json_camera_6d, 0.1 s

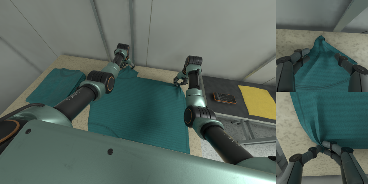R 319 -61 766, 1 47 88, -98 -17 10, 1, tips 0 -9 143, 12 9 145, -12 10 145. L -94 -218 868, 1 27 96, 98 19 -6, 65, tips 0 42 145, 12 -40 146, -12 -41 147. Base. Head 12 57. Camera 647, 0 -54 -84
{"right": {"position": [0.319, -0.061, 0.766], "rotation": [-0.202, 0.867, -0.455, -0.979, -0.174, 0.103], "gripper": 0.001, "thumb": [0.000, -0.009, 0.143], "index": [0.012, 0.009, 0.145], "middle": [-0.012, 0.010, 0.145]}, "left": {"position": [-0.094, -0.218, 0.868], "rotation": [0.197, -0.946, 0.258, 0.980, 0.187, -0.063], "gripper": 0.065, "thumb": [0.000, 0.042, 0.145], "index": [0.012, -0.040, 0.146], "middle": [-0.012, -0.041, 0.147]}, "base": [0.000, 0.000, 0.000], "head": [0.202, 1.001]}

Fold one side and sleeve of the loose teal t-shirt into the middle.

{"right": {"position": [0.319, -0.061, 0.766], "rotation": [-0.201, 0.867, -0.455, -0.979, -0.173, 0.103], "gripper": 0.000, "thumb": [0.000, 0.014, 0.130], "index": [0.012, -0.009, 0.136], "middle": [-0.012, -0.009, 0.135]}, "left": {"position": [-0.094, -0.215, 0.874], "rotation": [0.197, -0.946, 0.256, 0.980, 0.187, -0.063], "gripper": 0.066, "thumb": [0.000, 0.042, 0.145], "index": [0.012, -0.040, 0.146], "middle": [-0.012, -0.041, 0.146]}, "base": [0.000, 0.000, 0.000], "head": [0.202, 1.001]}
